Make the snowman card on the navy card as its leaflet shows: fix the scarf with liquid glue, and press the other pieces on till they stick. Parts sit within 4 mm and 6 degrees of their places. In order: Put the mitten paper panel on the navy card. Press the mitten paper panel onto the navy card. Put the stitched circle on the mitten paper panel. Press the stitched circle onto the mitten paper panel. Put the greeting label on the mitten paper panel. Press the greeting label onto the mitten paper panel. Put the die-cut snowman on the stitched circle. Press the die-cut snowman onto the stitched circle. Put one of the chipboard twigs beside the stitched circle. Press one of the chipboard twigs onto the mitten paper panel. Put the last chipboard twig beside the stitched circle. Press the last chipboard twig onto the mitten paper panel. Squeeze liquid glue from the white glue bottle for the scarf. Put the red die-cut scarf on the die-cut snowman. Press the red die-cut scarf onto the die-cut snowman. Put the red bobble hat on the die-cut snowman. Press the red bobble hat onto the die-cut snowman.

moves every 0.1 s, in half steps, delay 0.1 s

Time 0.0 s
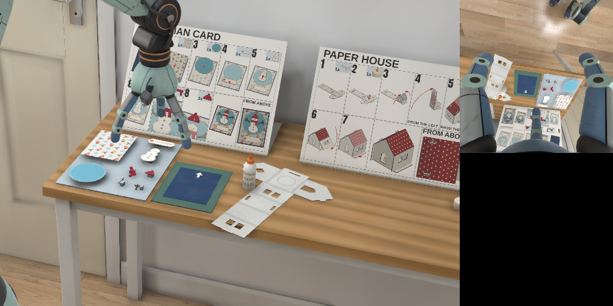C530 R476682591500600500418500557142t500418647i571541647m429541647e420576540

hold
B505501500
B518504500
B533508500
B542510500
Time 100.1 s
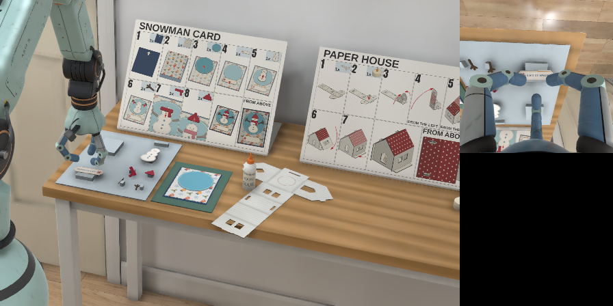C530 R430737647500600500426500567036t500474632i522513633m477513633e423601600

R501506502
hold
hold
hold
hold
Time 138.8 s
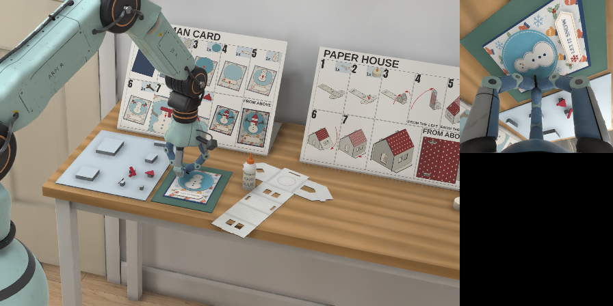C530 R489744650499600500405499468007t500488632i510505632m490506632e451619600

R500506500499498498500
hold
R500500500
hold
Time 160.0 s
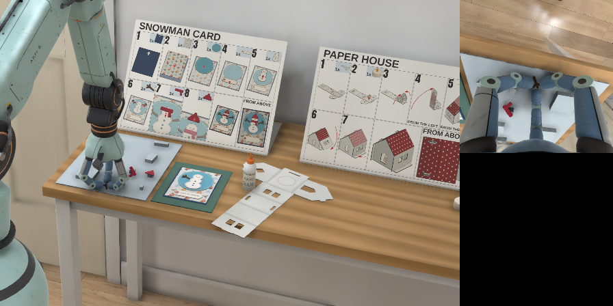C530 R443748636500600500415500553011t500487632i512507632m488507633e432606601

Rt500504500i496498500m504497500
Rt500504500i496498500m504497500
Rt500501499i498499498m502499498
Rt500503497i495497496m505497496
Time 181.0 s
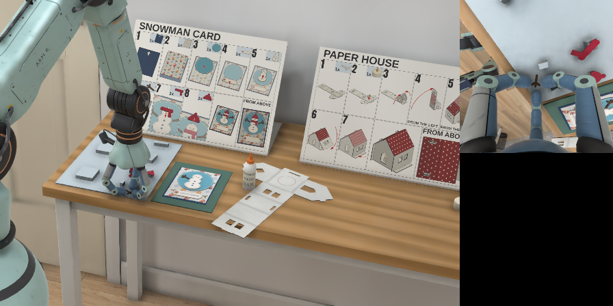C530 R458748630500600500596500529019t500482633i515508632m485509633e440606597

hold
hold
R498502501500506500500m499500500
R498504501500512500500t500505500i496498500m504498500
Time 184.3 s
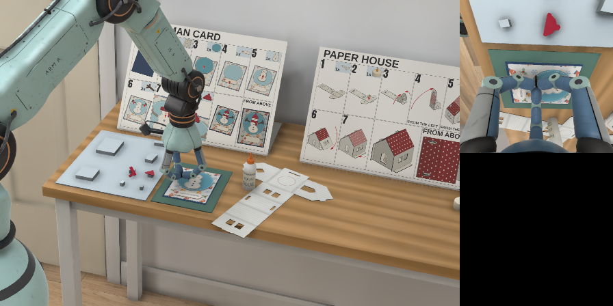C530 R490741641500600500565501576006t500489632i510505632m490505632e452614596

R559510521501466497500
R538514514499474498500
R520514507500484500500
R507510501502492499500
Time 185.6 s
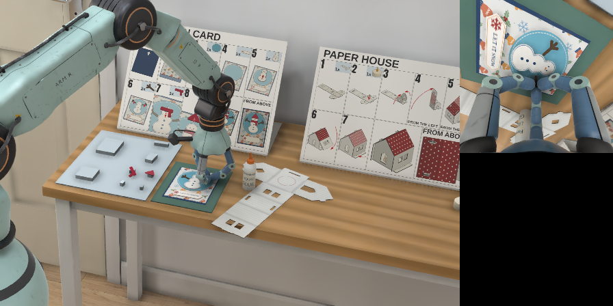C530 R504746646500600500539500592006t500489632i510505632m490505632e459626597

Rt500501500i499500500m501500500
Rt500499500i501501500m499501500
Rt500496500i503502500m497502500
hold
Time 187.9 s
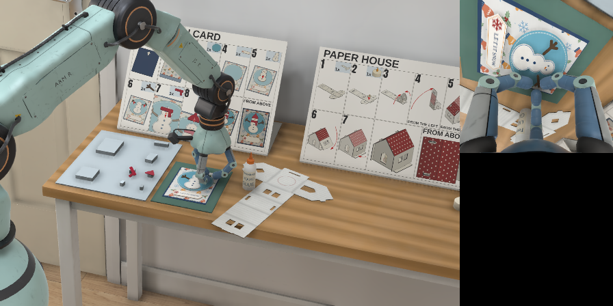C530 R504745646500600500539500592014t500485632i513508631m487507632e459626597

R504510494500508500500i500499501
R502510495500506500500
R501506497499502498500
R500504500500500489500
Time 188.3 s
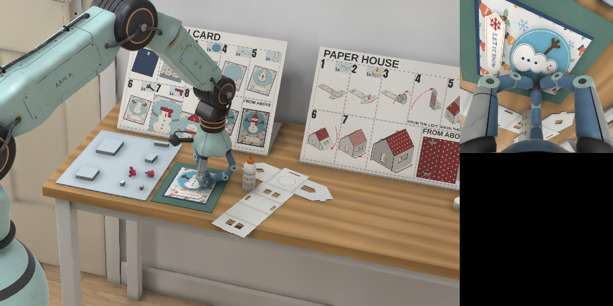C530 R505747645500600500542500591014t500485632i513507632m487507632e460627597

R498500501501500482500
R496498500502500478500
R497498499503500477500
R497498499502500480500
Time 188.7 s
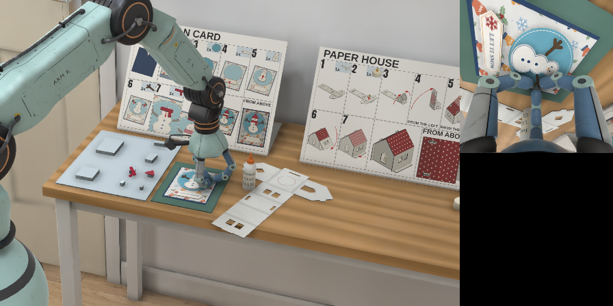C530 R505747645511599501542495591014t500485632i513507632m487507632e457623598

R498498501501500482500
R498500501502500488500
R498500501
hold
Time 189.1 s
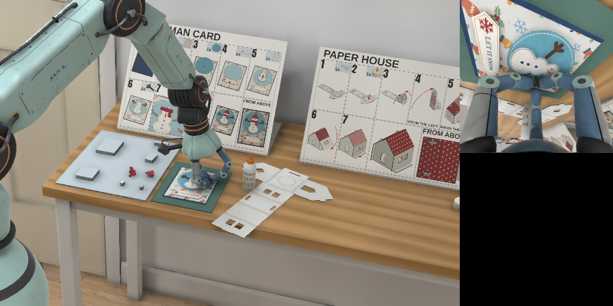C530 R505747645524597502541488590014t500485632i513507632m487507632e454620599

hold
hold
hold
hold
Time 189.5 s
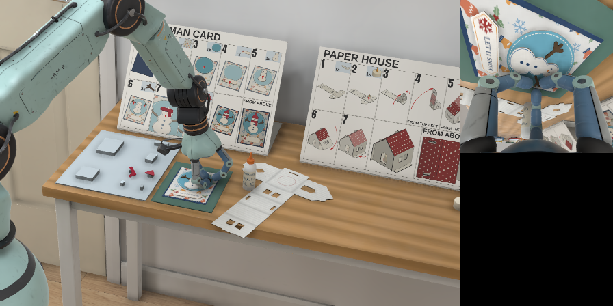C530 R505747645524597502541488590014t500485632i513507632m487507632e453620599

Ri500501500
hold
hold
hold
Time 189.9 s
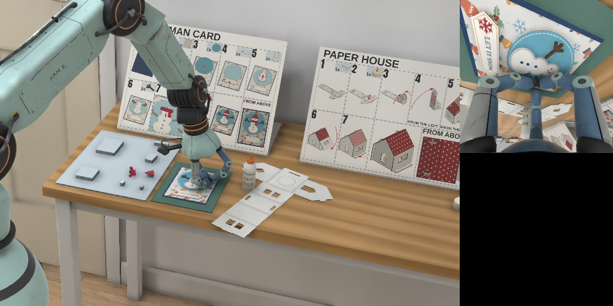C530 R505747645524597502541488590014t500485632i513507632m487507632e453620599

Ri500500499
hold
hold
hold
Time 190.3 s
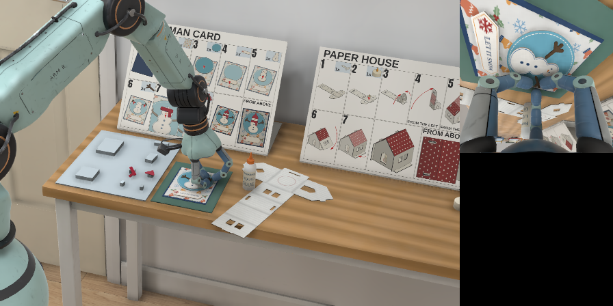C530 R505747645524597502541488590014t500485632i513507631m487507632e454620599

R500496500
R500490500t500494500i507503501m495503500
R500488500499502503500t500483502i519510503m484509503
R500488500499504503500t500481504i524513505m483510505
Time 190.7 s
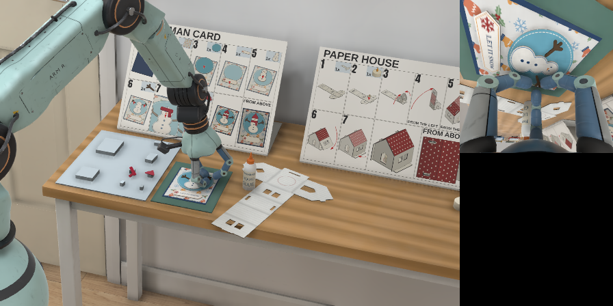C530 R505745645524597502541488590020t500481632i516509632m485509632e453620598

R502488499500506504500i522513505
R501488497500508506500i507504503
R502490495500508506500i498499501
R502492495500508506500i494497500
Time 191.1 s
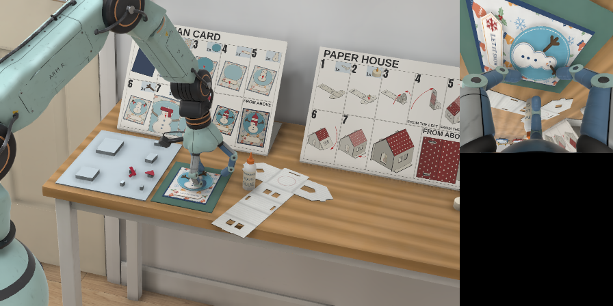C530 R505743645520598501546489588059t500465636i537521637m470517637e454618598

R504492494500510506500
R503494492500510506500
R502494490499508507500t500499501
R505492491499508507500
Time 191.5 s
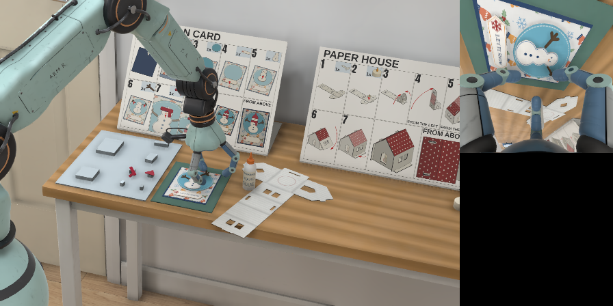C530 R505741643516599500553492585056t500465636i532518637m469518637e455618596

R505494491500506504500
R502494490501504502500
R502494490501504502500
R503494492
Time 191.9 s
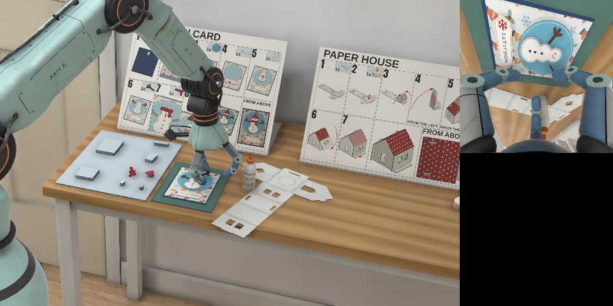C530 R506740641513599499557493582056t500464637i532518637m469518637e456617595

R502496495
hold
hold
hold
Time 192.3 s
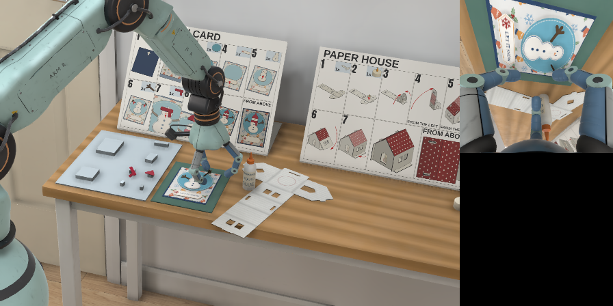C530 R506739640512599499557493582056t500464637i532518637m469518637e456616594

hold
hold
hold
hold
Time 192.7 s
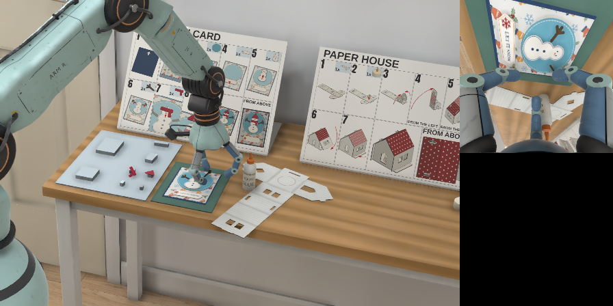C530 R506739640512599499557493582056t500464637i532518637m469518637e456616594

hold
hold
hold
R505500496499500503500t500496506i506504509m493504509
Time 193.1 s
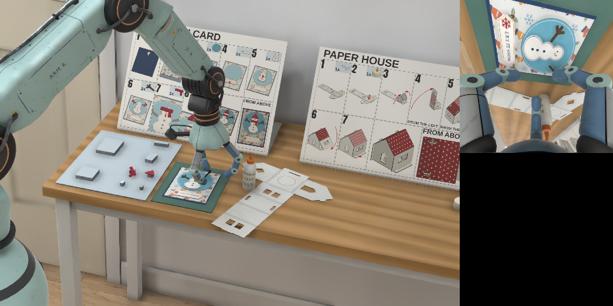C530 R506739640512599499557493582056t500464637i532518637m469518637e456616594

R508500492498500505500t500493509
R510500492498500505500
R510500492497500503500
R508500492497500503500
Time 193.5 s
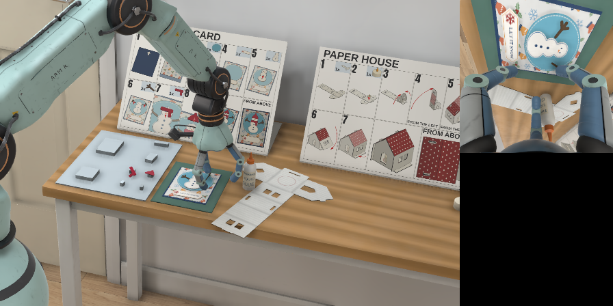C530 R508739638509600498557497582071t500457646i538522646m462522646e457617594

R508502492t500499501m500500501
R505506496
R502510499
R500510500
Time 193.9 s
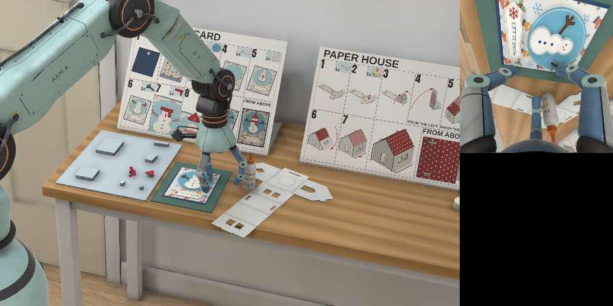C530 R509740637508600497557498582072t500456647i538522646m462522647e459618593

R500508500
R500504500
R499504503
R499504503
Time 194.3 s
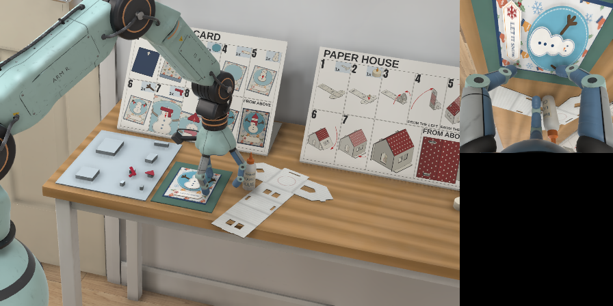C530 R509741637508600497557498582072t500456647i538522646m462522647e459620594

R499504503
R500504500
hold
R500502500
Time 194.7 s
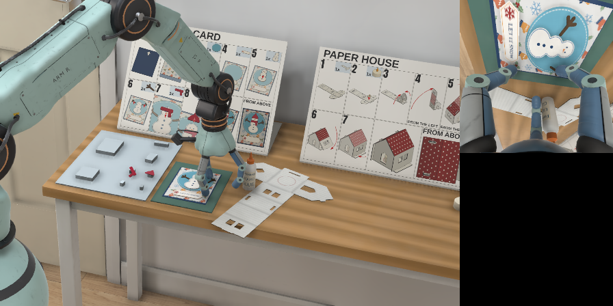C530 R509742638508600497557498582072t500456647i538522646m462522647e459620594

hold
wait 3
R498494501
R498490501t500505495i495497493m505497493
R494492502500494500500t500510491i490494486m510494486
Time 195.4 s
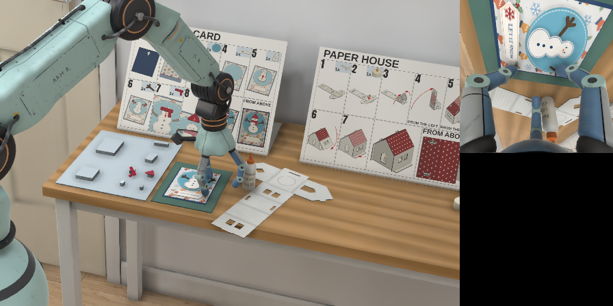C530 R509742638508600497557498582072t500456647i538522646m462522647e459620594

R492496506501486502500t500511487i490494488m510495487
R487498510501480502500t500511490i491494493m509495492
R486500512499474503500i491494498m509495498
R486502514499466503500t500504498i490494499m511494499
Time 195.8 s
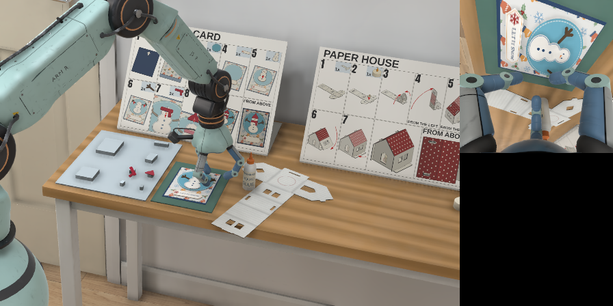C530 R506741639507600498547498588043t500470634i525515633m475515633e458619594

R489506515500462504500t500503499i490495499m510494499
R492506516500460504500t500505500i495497500m505497500
R493506516500458504500t500506500i496498500m503498500
R498506516500456504500t500505500
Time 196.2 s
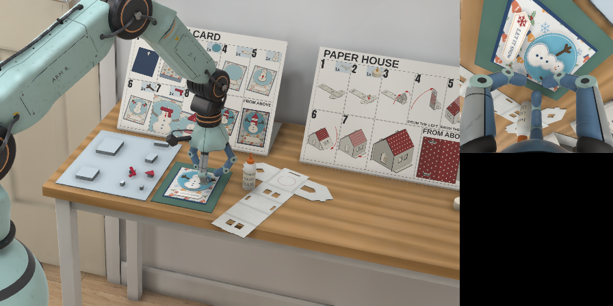C530 R504742643505600499520500598025t500475633i516509633m484509633e457620596

R502508514500456504500t500504500
R505508513499460503500t500505500
R509508511501464502500t500500499
R508508510501468502500t500502499i497498498m504498498
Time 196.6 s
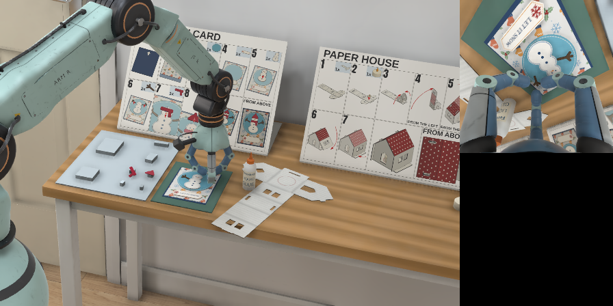C530 R505743646502600500488500599019t500481633i514508633m485508633e458624597

R508508508499474503500t500501500i500500499m501500500
R506506504499482503500t500503499i498499498m502499498
R505504502501488502500t500503499i498499499m502499499
R503502501500492500500t500501501i501501501m498501501
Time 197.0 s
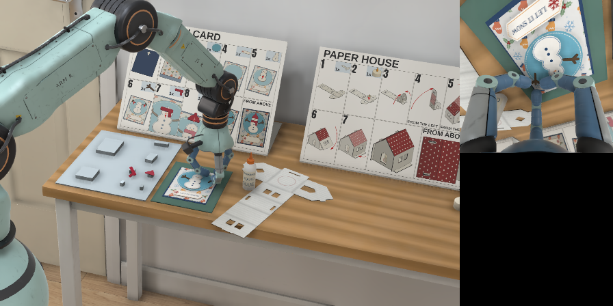C530 R506745647500600500470500596015t500483632i513507631m488507631e460628598

R501500502
Rt500500501
hold
hold
R500504500
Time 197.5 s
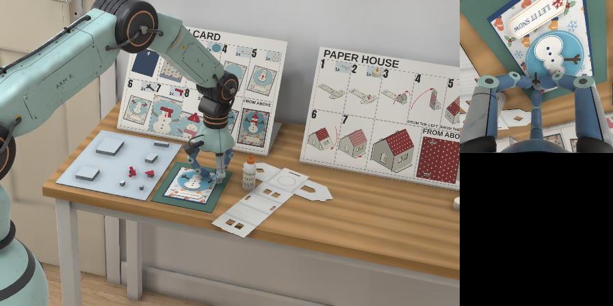C530 R506745648500600500468500595017t500484633i514508632m486508633e460628598

R500508500
R500510500
R500508500
hold
